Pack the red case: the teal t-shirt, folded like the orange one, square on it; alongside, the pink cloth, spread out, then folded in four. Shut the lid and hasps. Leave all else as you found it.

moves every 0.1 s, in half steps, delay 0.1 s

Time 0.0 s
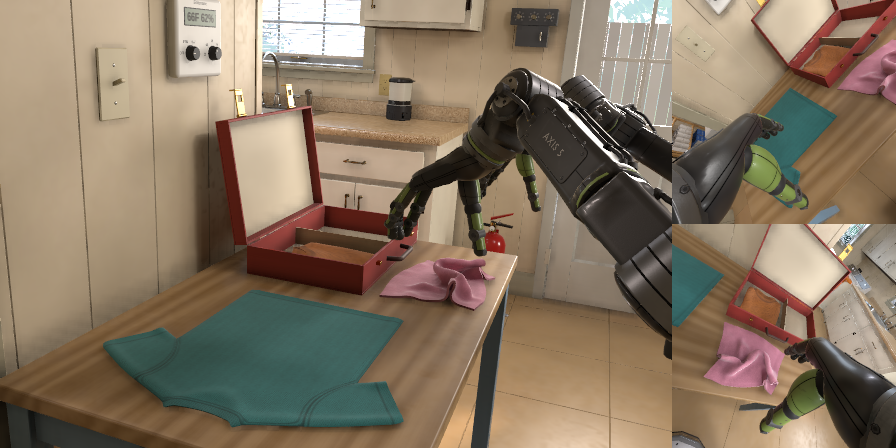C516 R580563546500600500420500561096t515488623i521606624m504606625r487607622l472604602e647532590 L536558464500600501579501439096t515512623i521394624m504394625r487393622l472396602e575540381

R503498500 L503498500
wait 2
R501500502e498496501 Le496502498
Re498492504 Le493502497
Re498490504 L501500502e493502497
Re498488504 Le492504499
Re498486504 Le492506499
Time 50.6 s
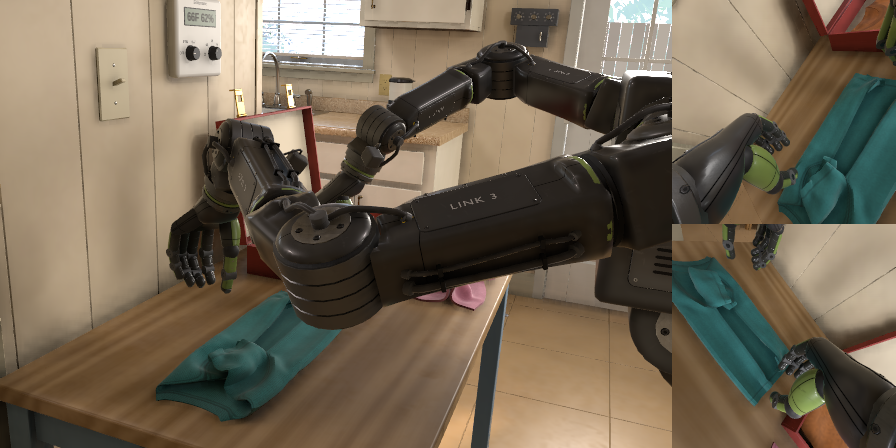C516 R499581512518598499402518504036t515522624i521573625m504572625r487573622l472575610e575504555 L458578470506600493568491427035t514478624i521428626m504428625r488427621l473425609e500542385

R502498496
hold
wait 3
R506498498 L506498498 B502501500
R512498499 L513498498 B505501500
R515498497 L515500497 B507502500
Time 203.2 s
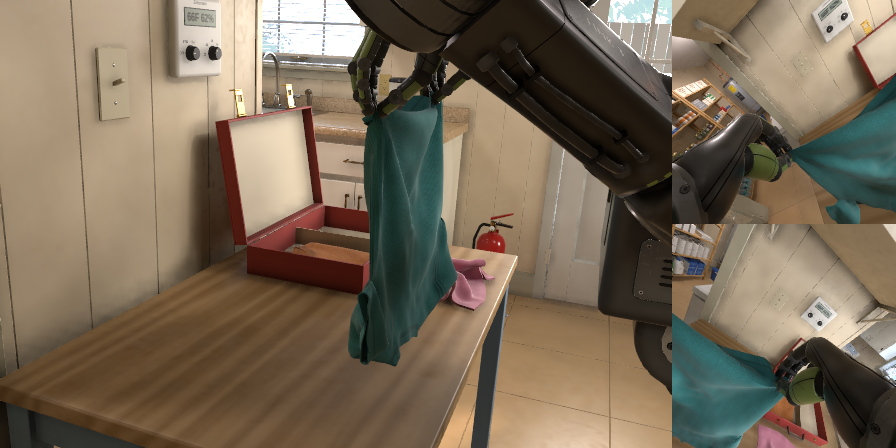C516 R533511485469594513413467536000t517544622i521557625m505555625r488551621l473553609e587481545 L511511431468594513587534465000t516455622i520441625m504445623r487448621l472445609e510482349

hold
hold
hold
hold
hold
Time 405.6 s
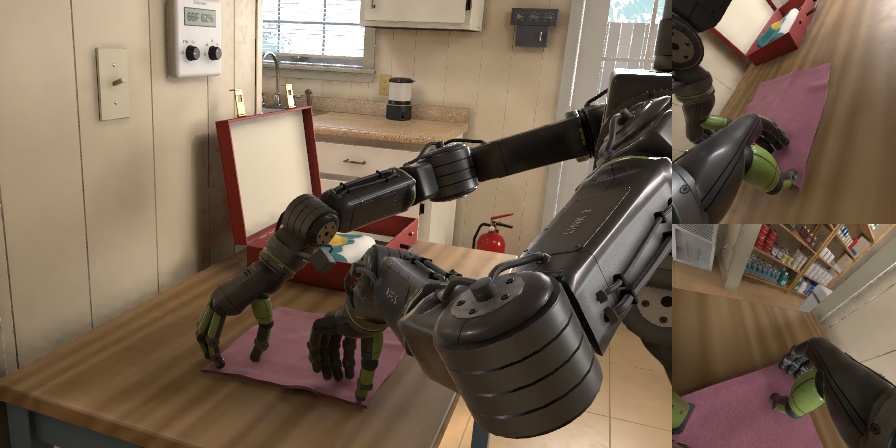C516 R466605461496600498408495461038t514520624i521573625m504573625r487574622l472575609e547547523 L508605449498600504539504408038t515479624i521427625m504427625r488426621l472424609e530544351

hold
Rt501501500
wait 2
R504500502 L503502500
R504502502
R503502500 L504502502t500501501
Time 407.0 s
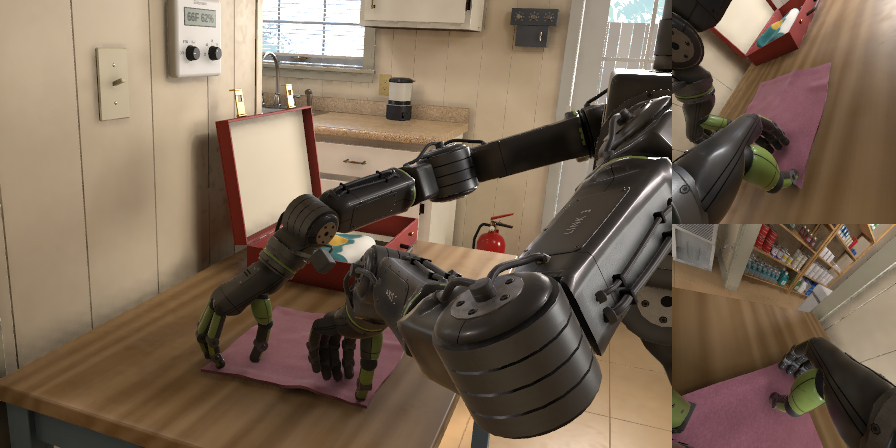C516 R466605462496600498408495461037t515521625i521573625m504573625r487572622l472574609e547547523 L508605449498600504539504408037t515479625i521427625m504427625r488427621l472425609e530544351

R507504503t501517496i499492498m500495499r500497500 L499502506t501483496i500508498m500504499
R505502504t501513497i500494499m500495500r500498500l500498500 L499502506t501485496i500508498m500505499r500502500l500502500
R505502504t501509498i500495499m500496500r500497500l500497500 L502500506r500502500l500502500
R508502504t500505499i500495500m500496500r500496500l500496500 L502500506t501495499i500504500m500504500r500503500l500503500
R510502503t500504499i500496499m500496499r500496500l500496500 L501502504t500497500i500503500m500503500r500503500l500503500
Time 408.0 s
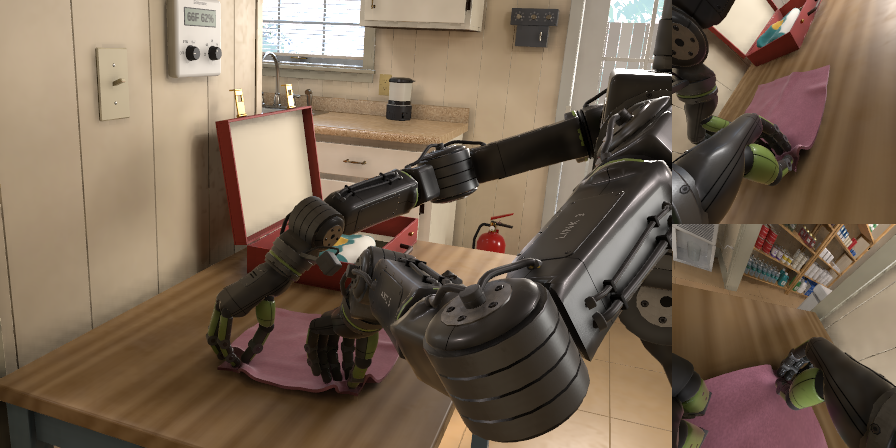C516 R468606462495600498408495461002t516543620i521558623m504561624r487560622l472562609e548548526 L506606451498600504539505408005t516459621i521440624m504437624r488438621l472436609e529545353

R508504504i500495499m500497500r500498500l500498500 L501504504m500503500l500503500
R508504504t500504498r500498500 L499504506t500493498r500502500
R508504504t500504499l500499500 L499502506i499505499m500502500
R506506505t500505499i500495499m500498500r500498500l501498500 L499502506t500492498m500502500r500502500l500501500
R506506505 L500502507l500502500
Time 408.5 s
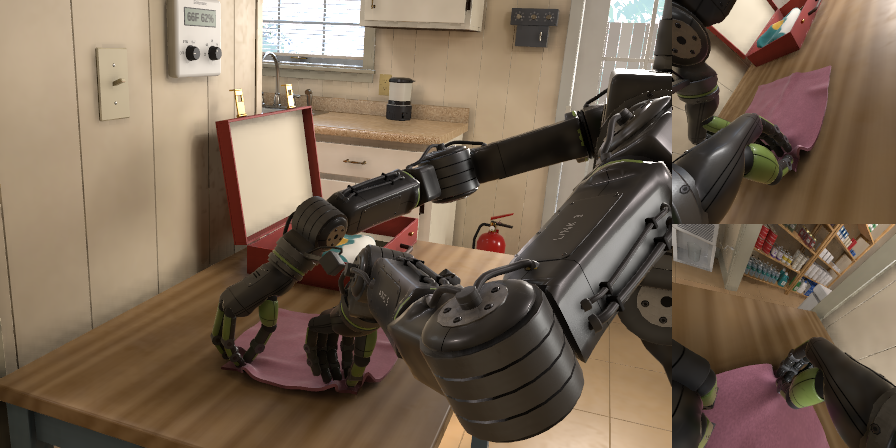C516 R469606463495600498408495461000t516544620i521558624m504558623r487557622l472559609e549548527 L506606452498600504539505408003t516459622i521441624m504440624r488441621l473439609e529546354

R506504505i499495499m500498500r500498500 Lt501491497i500506498m500502500r500502500
R506504505t501504499i499495499m500498500r500498500l500498500 Li500507498m500503500l500502500
Lt501491497m500503499
Rt501504499i500495499m500498500r500498500l500498500 Lr500501500
Rt501505498m500498500 Lt501490497l500501500
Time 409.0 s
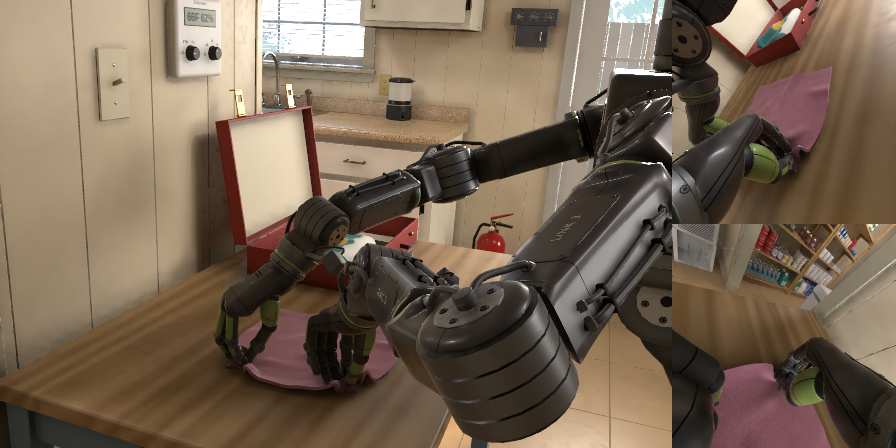C516 R470606463495600497408495461000t516547621i521555624m504556624r487554622l473556609e549548528 L506606453498600504539505408002t516458622i521441625m504441624r488444621l473442609e528547354

Ri500494498m500497500l500499500 Lt501490496r500501500
Rr500499500l500499500 Li500508497m501503499
Rt501506498r500499500l500499500 Lt501490496r500501500
Ri499493498
Rr500499500l500499500
Rm501498500
Rt502507497r500499500l500499500 L503502500
R504500505i500492497r500499500 L504496502497502500500
R504492505500498500500m500498499l500499500 L502490503496504501500
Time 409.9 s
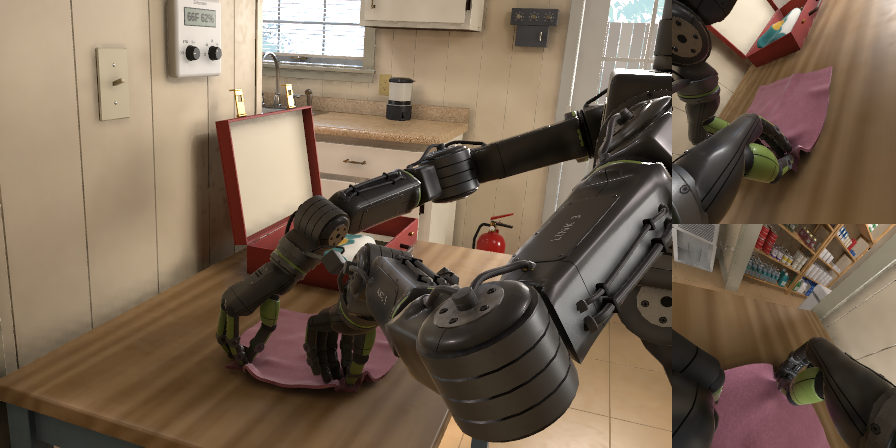C516 R470606463495600497408495461000t515547621i521554625m504554624r487552622l472554609e549548528 L506605453498600504539504408002t516458622i521441625m504441624r488445621l473443609e528547354

R504486505498494501500 L504484505496506501500i499508498
R505478506498494501500 L505478506498506501500
R505474506497494500500t502506498 L505476506498506501500
R506474508497492500500 L505476506496506501500l500501500
R507474510498492501500t500492504i500500501m500501502r500497500l500498500 L505474511496508501500t501491497m500502500r500501500
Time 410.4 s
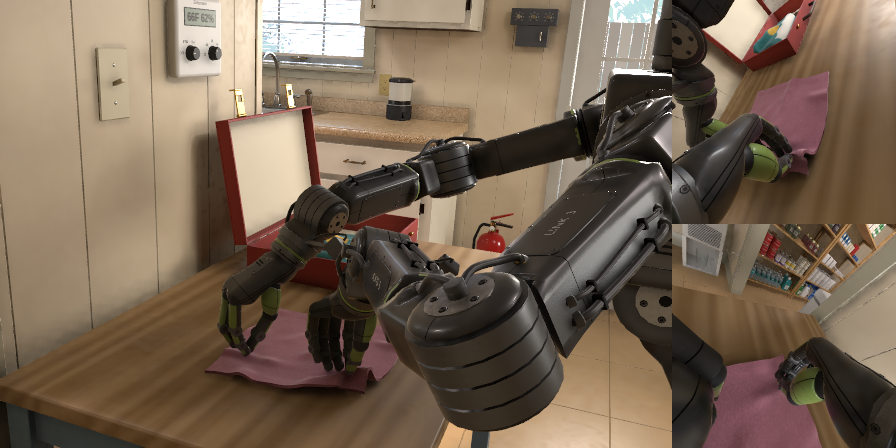C516 R470602464496600496410494456000t515547621i521554625m504553624r487551622l472553609e549547531 L506601454498600501534502406000t516456621i521442625m505444623r488445621l473443609e526545355

R506480508498496501500t500495504i500497501m500498502r500496500l500496500 L504482509
Ri500496500m500497501 L504492505498502501500i500508497l500501500
Rt501500500i499497499m500499499r500502500l500502500 Lt501492497i499509497m500501500r500501500
Rt501509497i499493498m500497499 Lm500502500l500501500
Rt502516494i499491497m500496498 L503498500r500501500l500501500
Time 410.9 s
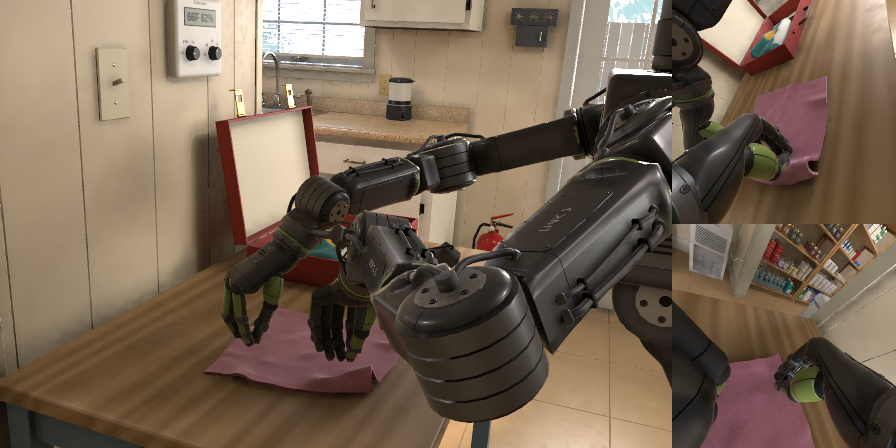C516 R471599465495600495411494454000t515542624i521553626m504552625r487549622l472551609e550545533 L507598455497600499530500405000t515452621i521444625m505445624r488447621l473444609e525545357

Rt501506498i500495498m500498499
Rt501503499i500497498m500499499 Lt500509504i501499501m499498501
R506496508500502500500t501501500i499498499m500501500r500501500l500501500 L502496499500498500500t501505502i500501500m500499500r500497500l500497500
R508492514500504500500t501497500i499502500m500503500r500504500l500504500 L499494496500496500500t500508503i500501500m500499501
R511490519500506500500t501494500i500504500m500506500r500506500l500505500 L499492491501494502500t500505501r500497500
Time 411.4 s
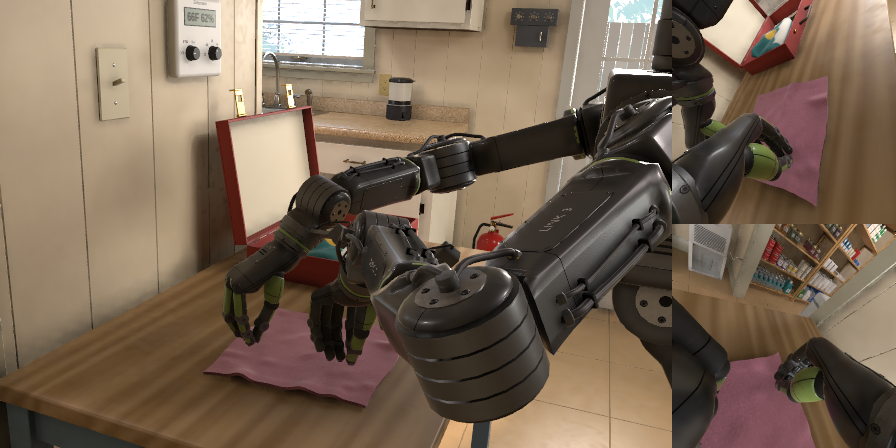C516 R471599466495600495411494455000t514543624i521553626m504552625r487551622l472553610e550545534 L506598455497600499531500405000t515458623i521444625m504444625r488446621l473444609e525545357

R514490522500508500500l500505500 L497492490503494500500t500506501i500498500m500498500r500496500l499496500
R513490525501510502500t500493500i500505500m500506500r500506500l500506500 L497492490502494499500t500505500i500496500m500497500r500496500l500496500
R514490527502512499500t500495500i500505500m500505500r500505500l500505500 L495492489502492499500t500505500i500495500m500495500r500495500l500495500
R516490528502512499500t500495500i500505500m500505500r500505500l500505500 L495490489503492500500t500505500i500495500m500495500r500496500l500496500
R517490530502512499500t500495500i500505500m500504500r500505500l500505500 L495490489503492500500t500505500i500495500m500495500r500495500l500495500
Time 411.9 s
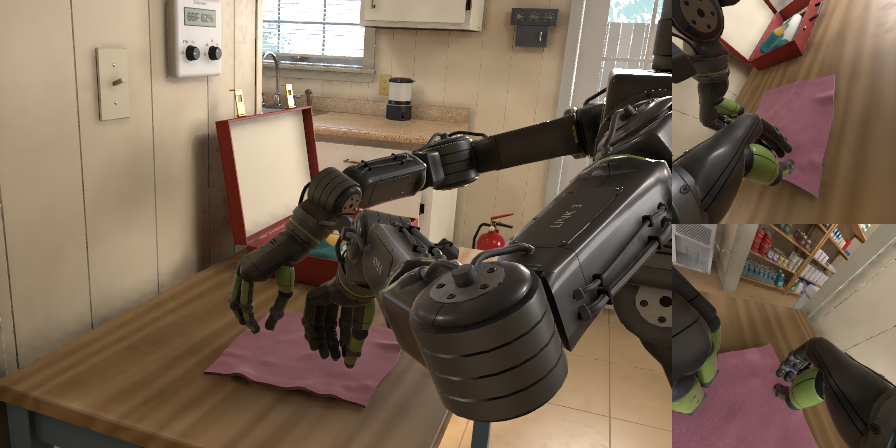C516 R474596473495600496407494463010t515534624i521559625m504560625r487560622l472562610e552545540 L505596452498600501538502407011t515466624i521440625m504440625r488440621l473438609e527543354

R519492530502512499500t500495500i500505500m500504500r500505500l500505500 L492492489503490500500t500505500i500496500m500496500r500496500l500496500
R521492532502512499500t500495500i500505500m500504500r500505500l501505500 L492492489503490500500t500505500i500495500m500495500r500495500l500495500
R522492534502514499500t500495500i500505500m500505500r500504500l501504500 L493492490502490499500t500505500i500496500m500496500r500496500l500496500
R522494534502514499500t500495500i500505500m500505500r500504500l500504500e512496523 L493494493502488499500t500505500i500495500m500495500r500495500l500495500
R522496534500516500500t500495500i500505500m500505500r500504500l500505500e512496523 L491496494503484500500t500505500i500495500m500496500r500495500l500496500
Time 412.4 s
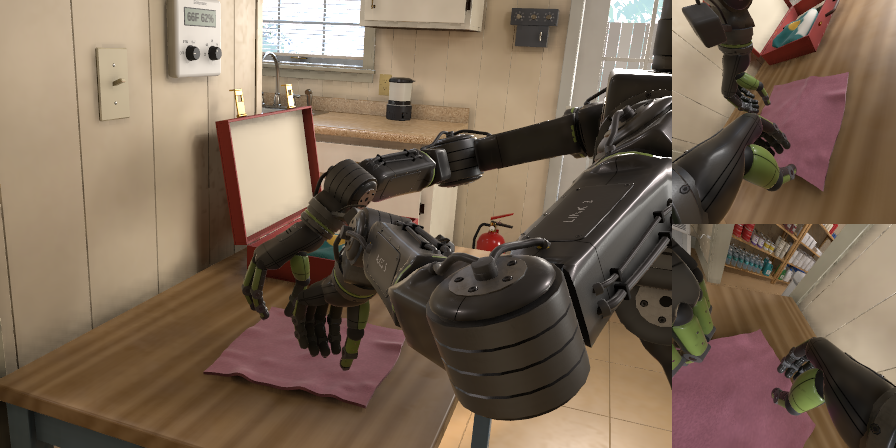C516 R479595481496600498403495475025t515527624i521567625m504567625r487567622l473569610e556545547 L502595449498600503546504411025t515473624i521433625m504433625r488433621l473430609e529540351

R522496534500518500500t500495500i500505500m500505500r500505500l500505500 L492498496501480502500t500505500i500495500m500495500r500495500l500495500
R525498531500520500500t500495500i500504500m500504500r500505500l500505500 L490498497500474500500t500505500i500496500m500496500r500496500l500496500
R527498530500522500500t500495500i500504500m500505500r500505500l500505500 L487498499502470499500t500505500i500496500m500495500r500496500l500495500
R528498529498522501500t500495500i500504500r500504500l500504500 L484500502502468499500t500505500i500496500m500496500r500496500l500496500
R530500528497522500500t500495500i500504500m500504500r500504500l500504500 L482500503500468500500t500505500i500495500m500495500r500495500l500496500
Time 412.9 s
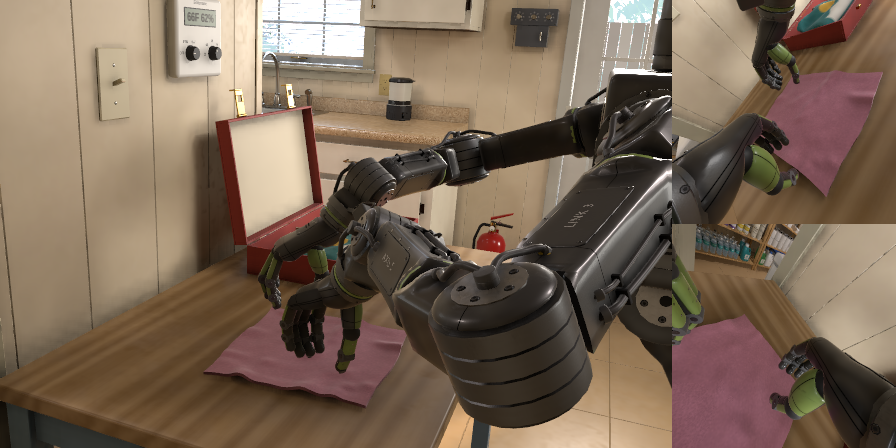C516 R485594490495600499400495493040t515520624i521574625m504575625r487575622l472577610e560546553 L498595448498600505565505425040t515481624i521426625m504426625r488425621l473423610e529542351

R530500525499522498500t500496500i500504500m500504500r500504500l500504500 L481500504500470500500t501504500i500496500m500496500r500496500l500496500
R531500522500520500500t500496500i500504500m500505500r500504500l500504500 L479500505500472500500t501504500i500496500m500496500r500496500l500496500
R531502522500520500500t501496500i500504500r500504500l500504499 L477500506500472500500t500504500i500496500m500496500r500496500l499496500
R532502521499520498500t501496500i500504500m500504500r500504500l500504499 L477500506500472500500t500504500i500496500m500496500r500496500l499496500
R531502519497518500500t500496500i500504500r500504500 L479502508500474500500t500504500i500496500m500497500r500496500l500497500
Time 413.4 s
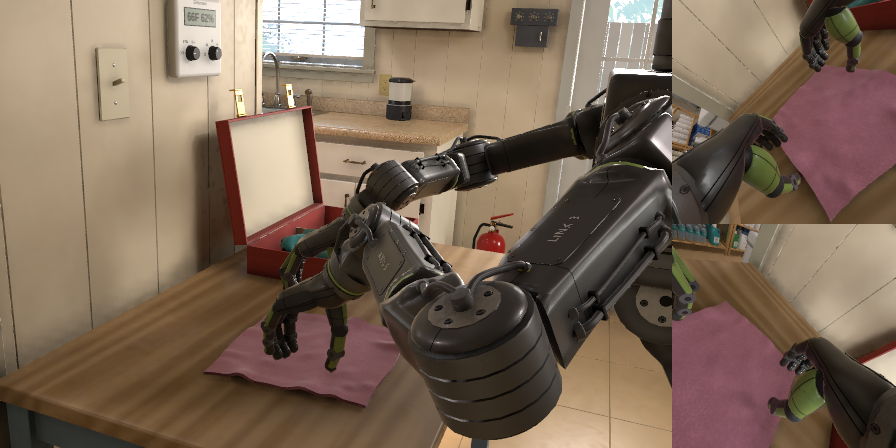C516 R493595496495600498401495514052t515513624i521580625m504581625r487581622l472583609e565549558 L492595449498600505584505446053t515487624i521419625m504419625r488419621l473417610e527548356

R529502516498516501500t500496500i500504500m500504500r500504500l500504500e511502512 L481502508500478500500t500504500i500496500m500496500r500496500l500497500
R526502516500514500500 L481502508500480500500l500498500
R525502514500512500500t500497500i500503500m500503500r500503500l500503500 L483502507500482500500t500503500i500497500m500497500r500497500l500497500
R523504511500512500500l501500500 L486502508501484502500
R519502509500510500500l500501500 L489500505500486503500r500499500
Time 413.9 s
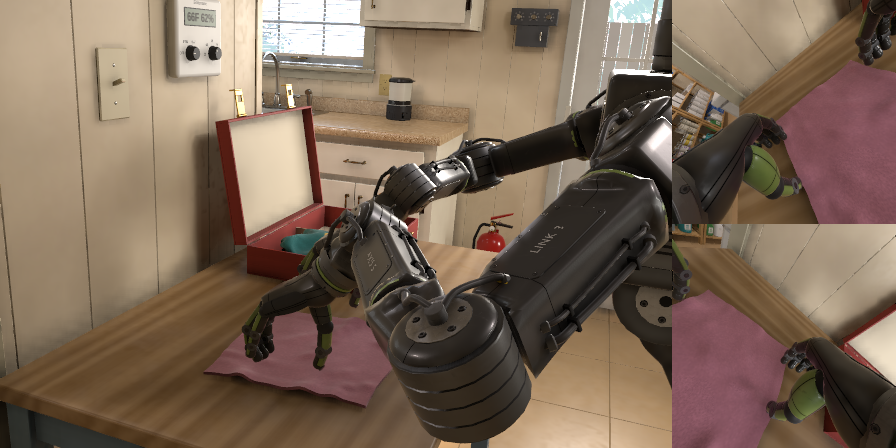C516 R500596501494600498404495528062t515508624i521586625m504586625r487586622l472589609e569551561 L486596451498600505593504464063t515492624i521414625m504414625r488414621l472411609e524553362

R511500505499506498500 L495500504498492501500
hold
R503498500500500500500
hold
R503500500 L503498500
R502510499498498501500 L502508503502502499500
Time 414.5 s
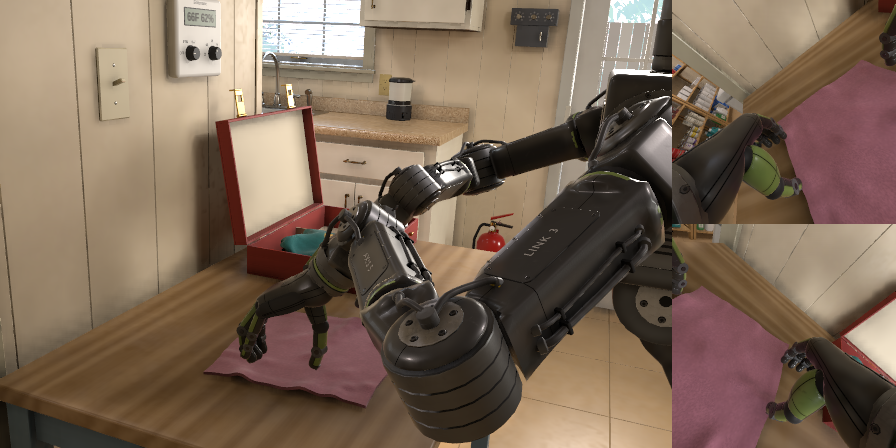C516 R501597501495600498405495531064t515507624i521586625m504586625r487587622l472589609e569552561 L485597451497600505595505469064t515493624i521414625m504414625r488413621l472411609e523555365

R500522497497494502500 L502522506504506499500
R502528499497492502500 L502528506504506499500
R502526499496494501500 L502524506504506499500e504500495
R503516498497496500500 L504514505
hold
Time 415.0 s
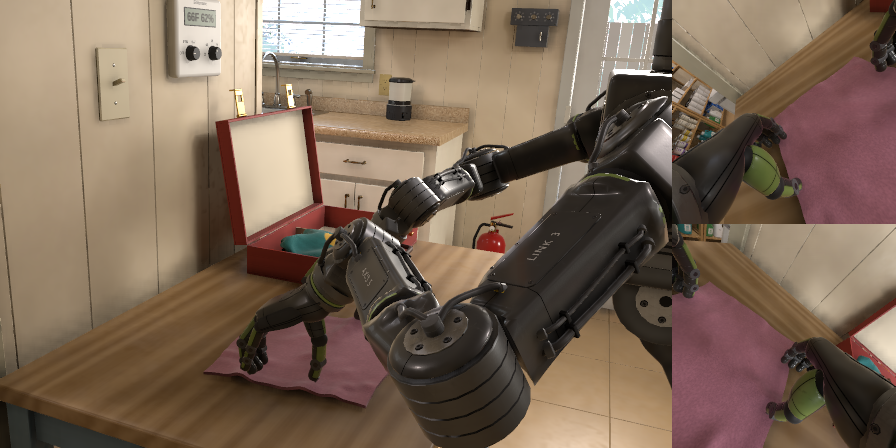C516 R501603501494600495404495527064t515507624i521586625m504586625r487587622l472589609e572554561 L485602453498600508594504465064t515493624i521414625m504414625r488413621l472411609e524555364

L504500502
hold
R501498502
R501502502 L503500500
R501506502 L501506502500502500500
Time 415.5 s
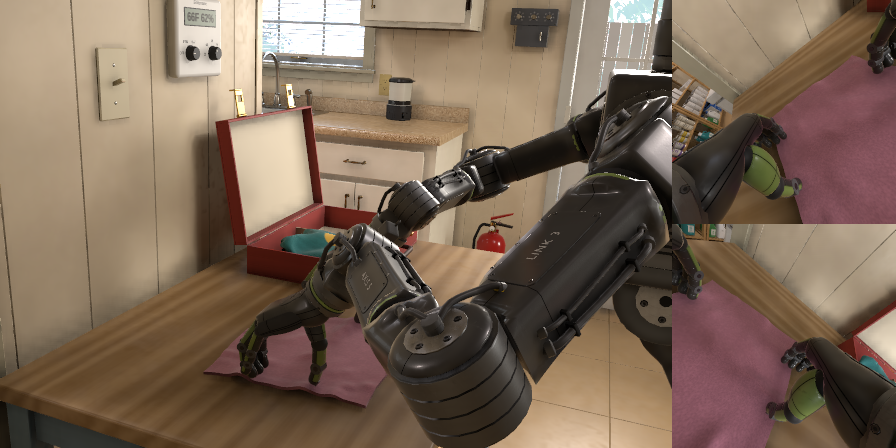C516 R501603500494600495404496526064t515507624i521586625m504586625r487587622l472589609e572555561 L485603453498600508593505465064t515493624i521414625m504414625r488413621l472411609e525556364

R502508499 L501508502
R502508499 L503508500
R503508500500500503500 L503510500
R503496500500500500500 L503498500
hold
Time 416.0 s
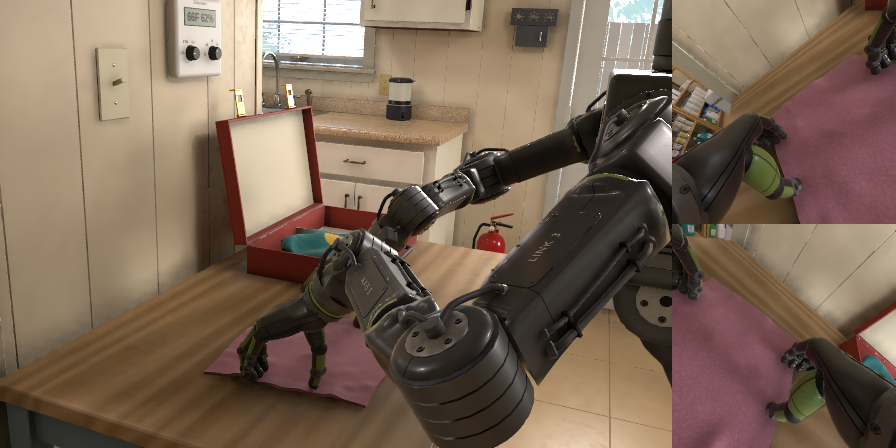C516 R501605500493600495404495526064t515507624i521586625m504586625r487587622l472589609e573556561 L485605453498600508593505464065t515493624i521414625m504414625r488413621l472411609e525556364

hold
hold
Lt500500501
hold
hold
R501502502500500503500 Lt501500500
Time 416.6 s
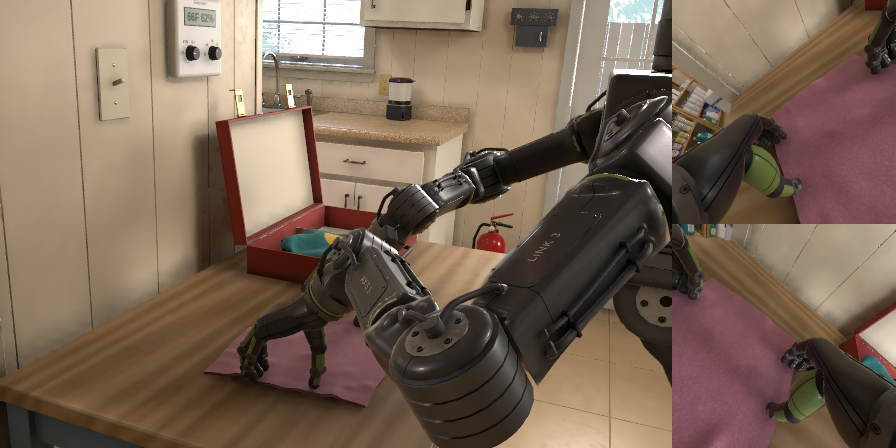C516 R501605500494600495404496526064t515507624i521586625m504586625r487587622l472589609e572556561 L485605453498600508593504464064t515493625i521414625m504414625r488413621l472411609e525556364

R501504502 L502502499
R503504500 L503504500t500499500i500503500m500501500r500506500l500507500
R503506500 Lt500494500i500506500m500503500r500507500
Rt500500501
L500504500t501495500r500503500l500502500
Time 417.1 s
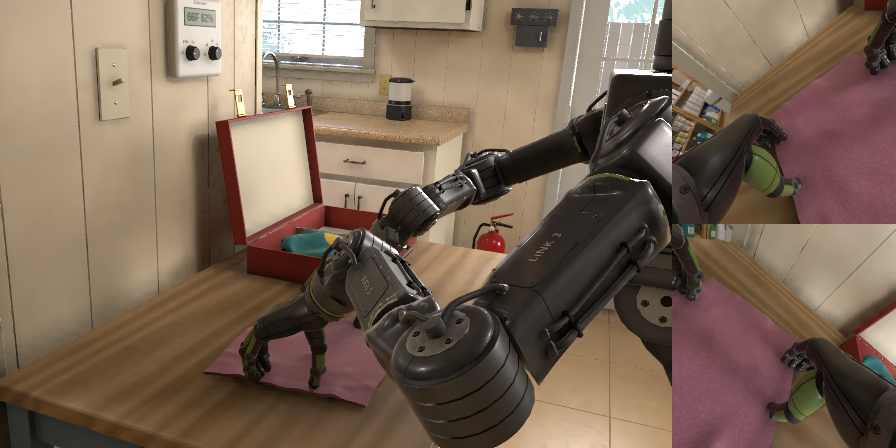C516 R501606500493600494404495526064t515507624i521586625m504586625r487587622l472589609e573556561 L485605453499600508593504464060t515492625i521418625m504415625r488419621l473418609e525556364

Rt501500501 Lm500502500r500503500l500503500
Rt501502500i500497500m500498500r500497500l500497500 Lt500497500m500502500r500503500
Rt501506500m500499500r500494500l500493500 Lm500501500r500501500l499500500
Rt501513499i500494500m500497500 Lt500498500i500498500r500496500l500496500
R501504502t501519499i500491500m500495500r500496500 Lt500499500i500497500m500499500r500494500l500494500
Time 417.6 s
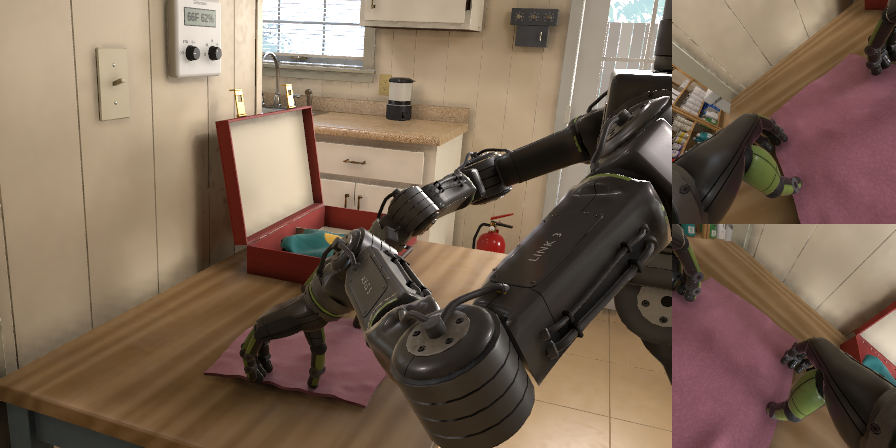C516 R501605500493600494404495526061t515508624i521584625m504585625r487583622l472584609e572556561 L485605453499600508593504464058t515491625i521419625m504417625r488422622l472420609e525556364

Rt501518498i500491500m500494500r500496500l500497500 Li500500501m499500500r500498500l500498500
R501504502i500493499m500493499r500494500l500494500 Lt500494500i500504500m500501500r500505500l500505500
Rt500505499i500495499m500493500r500492500l500492500 Lt501488500i500508500m500503500
Rt500500501r500492500l500493500 L503504500t501482498i500509499m500504499
R503504500t500498501i500499500l500495500 Lt501485499m500504500r500503500l500502500
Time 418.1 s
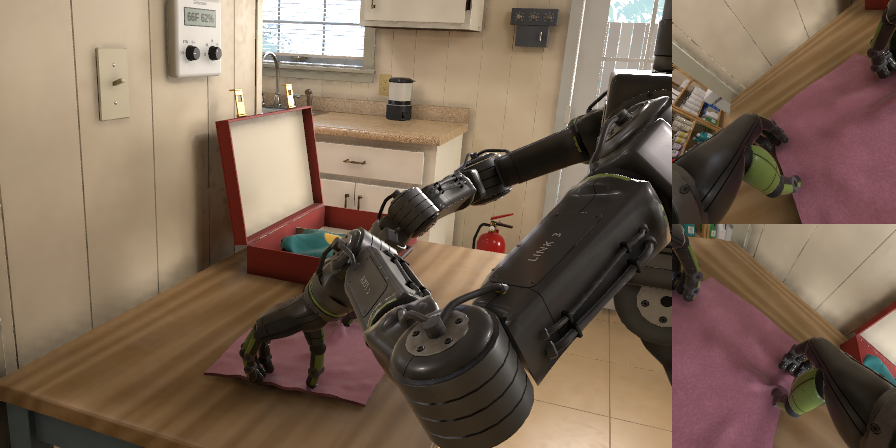C516 R501606500493600494404495526033t516527623i521572625m504576625r487574622l472575609e573556561 L485605453499600508593504464051t515487625i521423625m504418625r488423622l473421609e525556364

Rm500497500r500496500l500496500 Lt500492499i500504500m500505500r500505500l500505500
Rt500497500r500497500 Lt500498500i500503500m500505500r500506500l500506500
Rt500497501 Lt500501500r500505500l500506500
R503506500l500499500 L502504499m500503500r500504500
Rt500495501i500501500m500501500r500502500l500502500 Lt500502500i500499500m500501500r500499500l500499500
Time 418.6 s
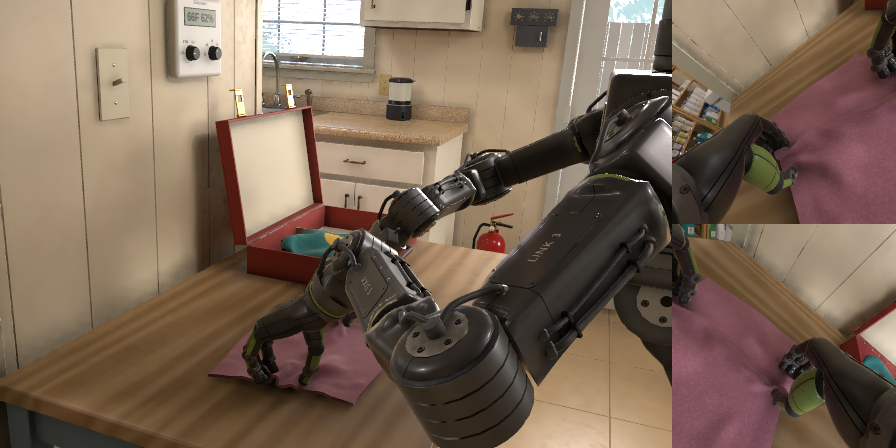C516 R501606500493600495404494526031t515526623i521572625m504573625r487568622l472570609e573556561 L485605453498600508593505464035t515477623i521429625m504425625r488430622l473428609e525556364

R504506502t500491501i500505501m500504501r500507500l500507501 Lt500506501i500495501m500497501r500494500l500494500
Rt500488501i500507501m500506501r500511500l500511500 Lt499509501i500492500m500495500r500490500l500490500
Rt499488501m500506500r500509499 Li500492500r500491500l500492500
Rt499488501i500503500m500505500 Lt499510501i500494500m500496501r500495500
Rt499488501m500504500 Lt500509501i500497500m500497501
Rt499488501 L504504499500500500500t500509501i500499500
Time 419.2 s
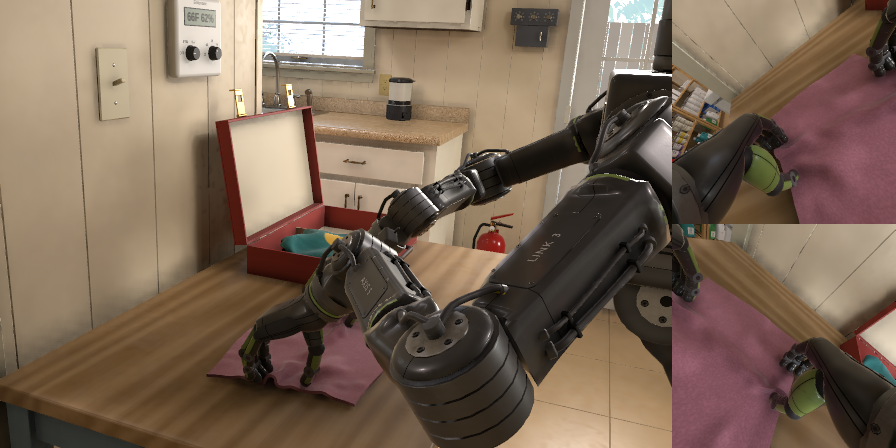C516 R501606500493600494404494526044t515520624i521579626m504579625r487579621l472581609e573556561 L485605453498600508593505464046t515481624i521420625m504421625r488420622l473418610e525556364

R506506501t499491501i500499500m500499500r500499500l501499500 L504506499t500507501i500503500m500501500r500502500l500501500
Rm500497500 Lt500503500i500501500m500499500r500504500l500502500
Rt500502500i500498500m500499500r500495500l500495500 L504506499t500494500i500503500m500502500r500505500l500505500
Rt500510499i500496500m500499500l500496500 Lt501487499i500504500m500503500
Rt501516497i500493499m500498499 Lt501483497i500507499m500505499
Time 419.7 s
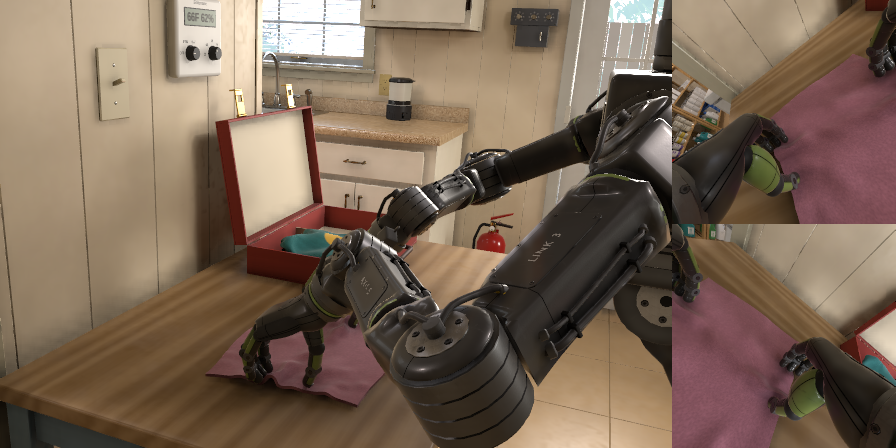C516 R501605500493600494404495526049t515515624i521578625m504579625r487578621l473580609e573556561 L485605453498600508593504464049t515484624i521421625m504420625r488423622l473421610e525556364

R501506502t501519497i500492499m500496499r500498500l500498500 L502504499t501483497i500508499m500505499r500502500l500502500
R500504503t501515497i500492498m500495499r500497500l500497500 Lt501488497i500507499m500506499r500504500l500504500
Rt500509499i499494499m500495500r500496500l500496500 L500502500t500495500r500505500l500504500
R504502502t500502500m500496500r500495500l500495500 L503502500t500501501i500502500m500504500r500505500l500505500
R506504501t500497502i500499501r500496500l500496500 L504504499t499504502i500500501m500502501r500504500
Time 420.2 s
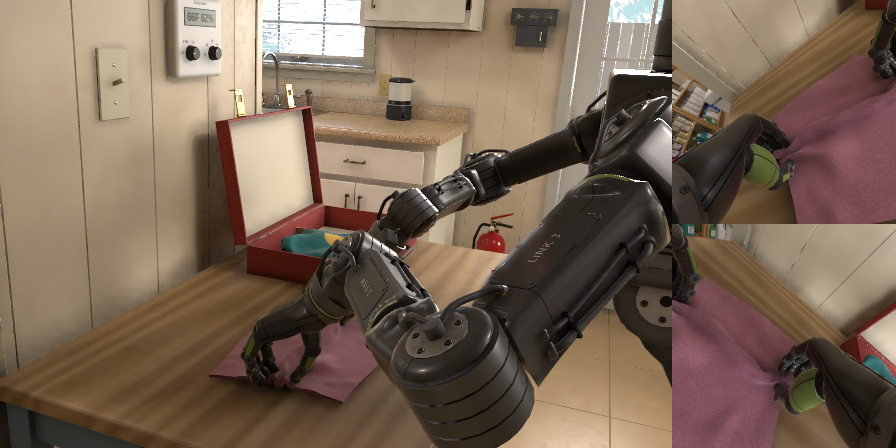C516 R501606500493600495404495526021t516535621i521568624m504575624r487572621l472574609e573556561 L485606453498600508593505464021t516465621i521431624m504427624r488428622l473426609e525556364

Rt499495502m500498501r500496500l500496500 Lt499505502m500502501r500503500l500504500
R503504500t499494502i500501501 Lt499506502r500502500
R503506500r500498500l500498500 Lr500502500
Rt499494501i500501500r500500501l500500501 Lt499505501i500499500r499500500l499500500
Rt499491501i500503500r500503500l500503500 Lt499508501i500498500m500500501r500497500l499497500
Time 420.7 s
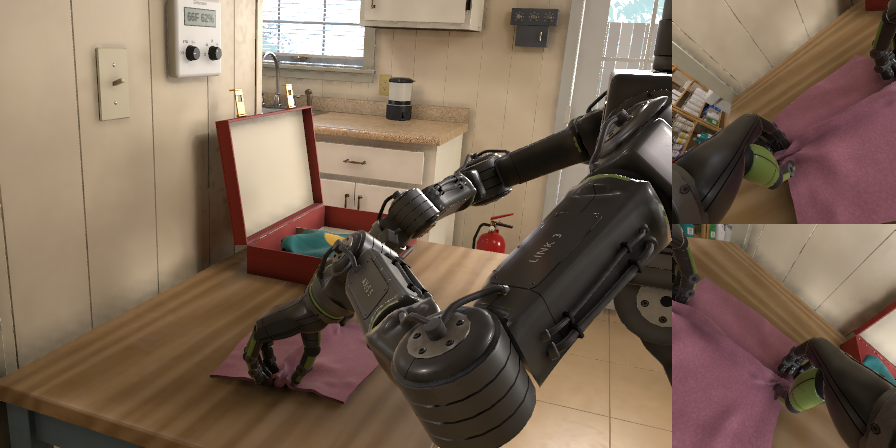C516 R501606500492600495404494526021t516533623i521568625m504572625r487567621l472569609e573557561 L485605453498600509593505464023t516467623i521431625m504429625r488434622l473431610e525556364

Rt499489502i500504501r500505500l500505500 L504506499t499510501i500497500r500494500l500495500
Rt499489502r500505500l500505500 Lt499510501m500499500l500495500
Rt499489502i500503500 Lt500510501m500499500
R506506501i501500500m500498501r500499500l500499500 Lt500506501i500499500r500502500l500502500
Rt500490502 Lt500498500i500502500m500501500r500506500l500505500
